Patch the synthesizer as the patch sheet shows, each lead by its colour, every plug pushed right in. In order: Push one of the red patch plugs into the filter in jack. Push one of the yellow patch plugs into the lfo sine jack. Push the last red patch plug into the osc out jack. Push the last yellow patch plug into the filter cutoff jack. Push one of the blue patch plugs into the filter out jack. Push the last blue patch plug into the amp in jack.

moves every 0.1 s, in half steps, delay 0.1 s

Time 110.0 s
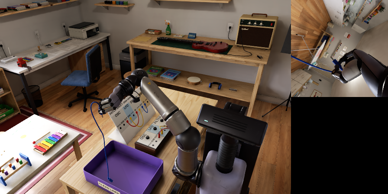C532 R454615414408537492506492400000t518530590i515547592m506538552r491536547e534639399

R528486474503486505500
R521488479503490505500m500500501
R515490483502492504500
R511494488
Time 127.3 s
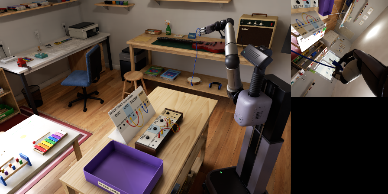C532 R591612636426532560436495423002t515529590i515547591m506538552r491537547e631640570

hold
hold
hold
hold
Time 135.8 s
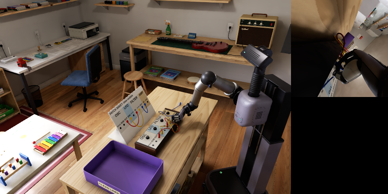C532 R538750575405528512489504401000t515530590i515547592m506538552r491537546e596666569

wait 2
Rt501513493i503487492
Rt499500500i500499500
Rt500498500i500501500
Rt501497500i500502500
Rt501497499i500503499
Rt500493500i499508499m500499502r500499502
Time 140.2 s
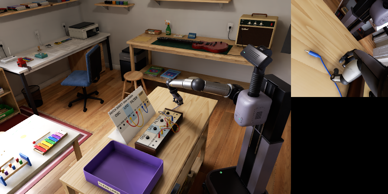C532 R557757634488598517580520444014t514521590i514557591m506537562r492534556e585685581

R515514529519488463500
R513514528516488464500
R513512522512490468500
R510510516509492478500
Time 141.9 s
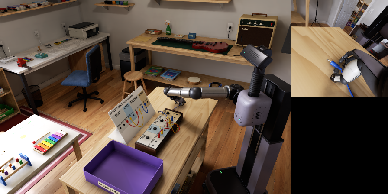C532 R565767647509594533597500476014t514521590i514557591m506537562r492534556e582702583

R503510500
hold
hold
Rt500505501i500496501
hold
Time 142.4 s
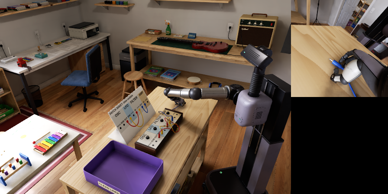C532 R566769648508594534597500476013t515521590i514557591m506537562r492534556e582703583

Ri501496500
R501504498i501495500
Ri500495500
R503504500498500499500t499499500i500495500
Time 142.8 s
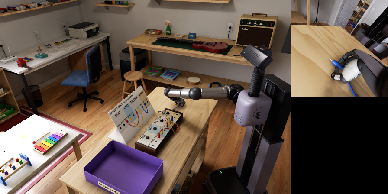C532 R565769648508594534597500476007t515525590i515552591m506537562r492534556e582703583

R504504498t499497500i500495500
Ri500495500
Rt499499500i500499500
Rt501511496i502493495m500500499r500500499
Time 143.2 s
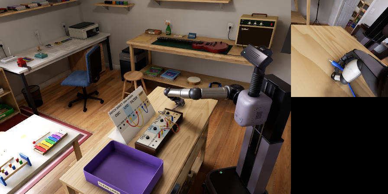C532 R566769648508594534597500476006t515524590i516547591m506537562r492534556e582703583

Rt502521490i504485488m500500497r500500497
Rt503526485i505480483
Rt503523487m500500497
Rt503524486i505479484m500500497r500500498
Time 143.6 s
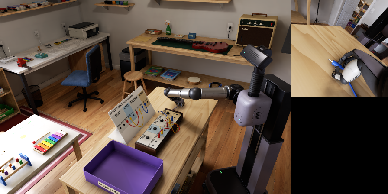C532 R565769648508594533597500477001t515528589i516545590m506537560r492534553e582703583

R503492497r500500498
R501478498m500500497r500500498
R501464498t503523485i505479483r500500498
R501454498t503520487i504481485m500500498r500500498
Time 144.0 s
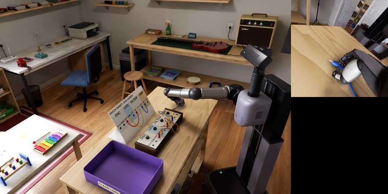C532 R566768648508594533597500476001t515528590i516545591m506537557r492534551e582703583

R503460497t503516491i504485489m500500498r500500498
R501476498t502512494i502488493m500500498r500501498
R501490498t502510495i502490494m500500498r500501498
Rm500501498
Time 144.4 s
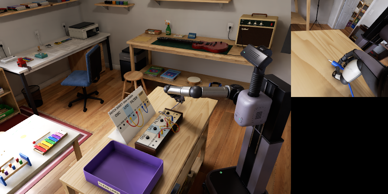C532 R566762648508594533597500476001t515528590i516545591m506537554r492534549e582699582

hold
Rr499501499
R501496496499502504500
R498494493496502507500
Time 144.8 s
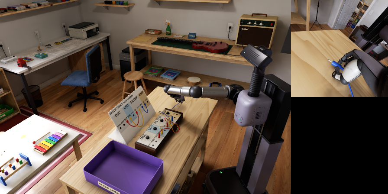C532 R566762648509594533597500476002t515527590i516546591m506538552r492535547e582699582

R496492486492504515500
R491488476486508522500
R487484470481510531500
R485480466478512534500
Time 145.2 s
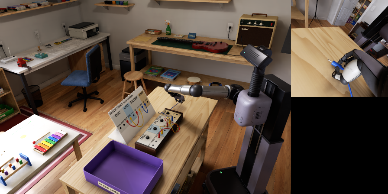C532 R564761646502596529596506473002t515527590i516545591m506538552r491536547e583695581

R485478463475512534500
R486480461474514533500
R488480460474514533500
R489480458472514532500
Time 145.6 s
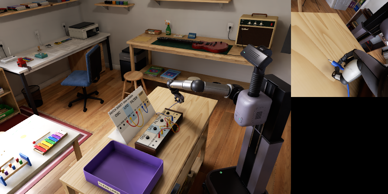C532 R561758639483597515591521464002t515527590i516545591m506538552r491536547e585686581

R487478454472514532500
R486478453471514530500
R485478450469514529500
R485476447468514528500
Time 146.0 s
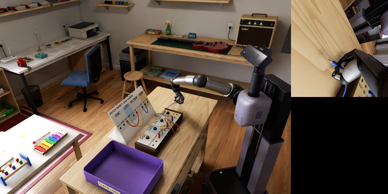C532 R557754631465594501582531452002t515527590i516545591m506538552r491536547e588677581

R486476443469516526500
R486474440468516525500
R486472437466516523500
R485470439466518523500
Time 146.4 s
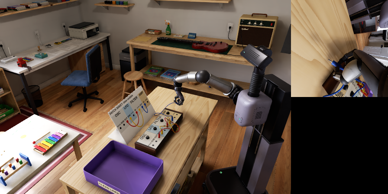C532 R554750620449585488571533438002t515527590i516545591m506538552r491536547e592669582

R486470437465518522500
R485470436466518521500
R486468434464518519500
R484466433464518519500e526466513
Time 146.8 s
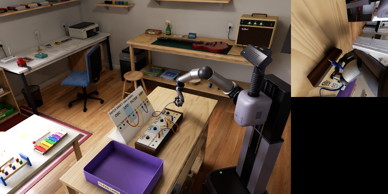C532 R551745609436573477559528424002t515527590i516545591m506538552r491536547e596663583

R486466434463518518500
R486466434463518518500
R487466436462518519500
R487464436462518519500
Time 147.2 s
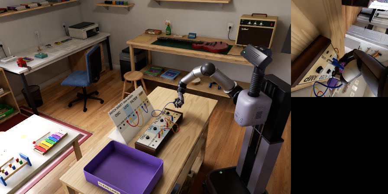C532 R547738597425559470547515413002t515527590i516545591m506538552r491536547e600657585

R489468440464518519500
R491476447467516519500
R495496458473512516500
R495524472482508511500
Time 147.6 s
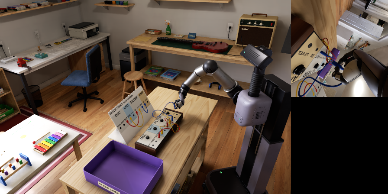C532 R544733586416543468536500407002t515527590i516545591m506538552r491536547e604654588

R498542485490504505500
R499542492
R501528496499500502500
hold
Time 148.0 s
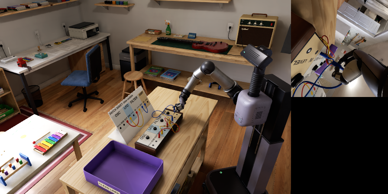C532 R543738583412536467532493406002t515527590i516545591m506538552r491536547e600658591

R503504500
R501500498
hold
hold
R501508498
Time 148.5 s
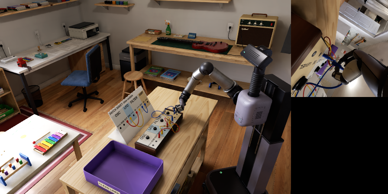C532 R544740582412535467533493406002t515527590i516545591m506538552r491536547e599660592

R501518498501500498500
R500526500500500497500
R500528500
R501526498
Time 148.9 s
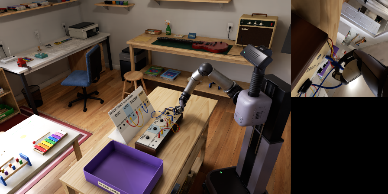C532 R543743583413536467533493406002t515527590i516545591m506538552r491536547e598661592

R501520498
R501516498
R501512498
Rt502512495r500501500
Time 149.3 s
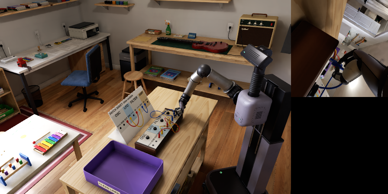C532 R543747583413536467532493406002t515527590i516545591m506538552r491536547e595664594

hold
Rt503514493i503487492m500500501
Rt503517491i503485490
Rt503519489i504483487
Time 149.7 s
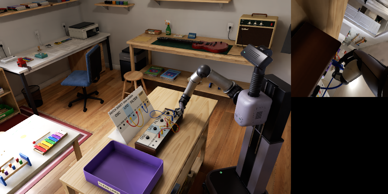C532 R543748583413536467532493406002t515527590i516545591m506538552r491537547e595665594

R501502498t504522486i505481484
R501508498t504524484i505479482
R500516500
R500520500
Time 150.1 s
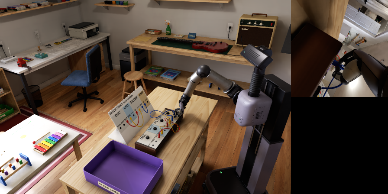C532 R543748583413536467532493406001t514528589i516545591m506538553r491537547e595666594

R500522503
R500522503
R497520503
hold
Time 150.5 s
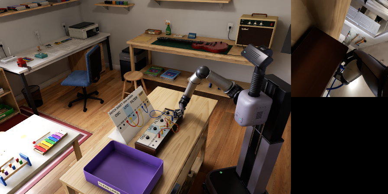C532 R544750583413535467533493406000t513529589i516546591m506538553r491537547e593668595

hold
R498506499
R498498496
R498496496
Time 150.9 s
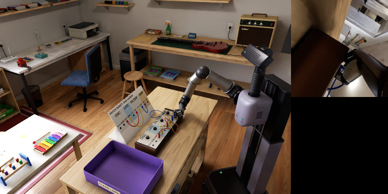C532 R544751583413536467532493406000t512529589i516546591m506538553r491537547e593668595

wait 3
Rt502513493i503487492
Rt499500500i500499500
Rt500499500i500501500
Rt500497500i500502500
Rt501496499i500503499
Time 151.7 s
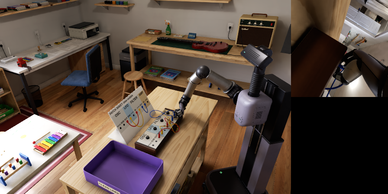C532 R544750583413536467532493406003t513528589i515548592m506538553r491537547e594667594

Rt500492501i499509499m500499502r500499502
Rt500486502i498516500m500499505r500498505
Rt500490502i498513501r501498505
Rt500496500i499507500m499500505r501498506
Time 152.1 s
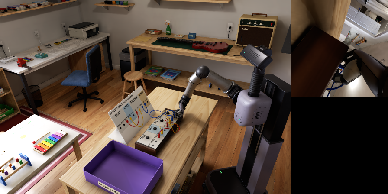C532 R543750583413536467532493406015t513519590i515556591m506537555r491536549e594667594

Rm499500505
Rt500501500r500500503
hold
R503498500m500500502
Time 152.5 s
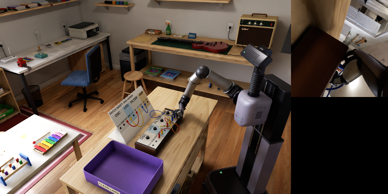C532 R543750583413536467533493406023t513515590i514563591m505537561r492534555e594667594

R509496502
R519486506
R532472509
R545456513
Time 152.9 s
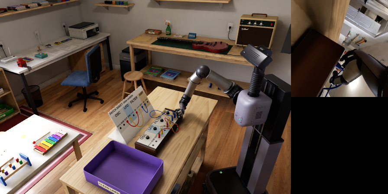C532 R545749583413536467532493406023t513515591i514563591m505537563r492534555e594666595

R554440518
R559428520
R564420521
R564418521
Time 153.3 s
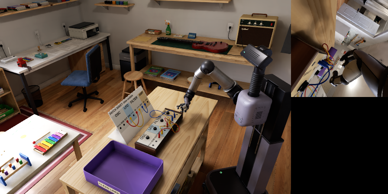C532 R555738587413536467532493406023t513515591i514563591m505537563r492534555e601658594

R559422520
R549434517
R536452510
R522472506
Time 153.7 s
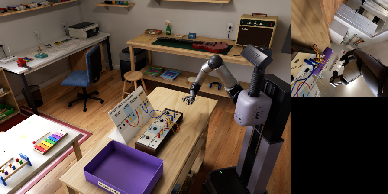C532 R565725591413536467532493406023t513515591i514563591m505537563r492534555e612648591

hold
R503494500
hold
hold
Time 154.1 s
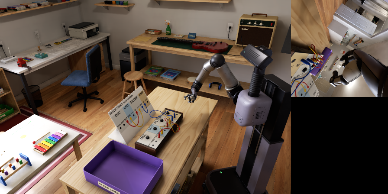C532 R567723591413536467532493406023t513515591i514563591m505537563r492534555e615646590

hold
hold
hold
hold
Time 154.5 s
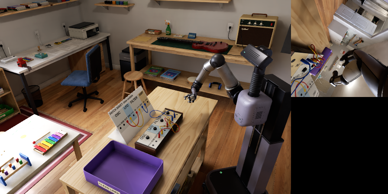C532 R567723591413536467532493406023t513515591i514563591m505537563r492534555e615646590

hold
hold
hold
hold
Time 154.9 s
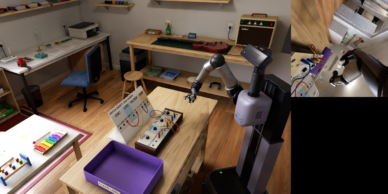C532 R567723591413536467532493406023t513515591i514563591m505537563r492534555e615646590

done
